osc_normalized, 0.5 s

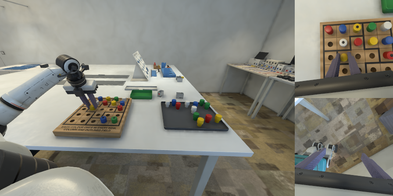R 327 -339 275, 0 0 -100, 0 -100 0, 128. L 288 649 54, 23 25 -94, 74 -67 0, 26. Base. Head 45 28. Camera 135 64 376, 63 62 -46, 70 -71 0

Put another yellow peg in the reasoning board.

[0.000, 0.000, 0.000, 0.000, 0.000, 0.000, -1.00, -0.001, 0.000, 0.002, 0.005, -0.003, 0.001, 0.41, 0.000, 0.000, 0.000, 0.000, 0.000]
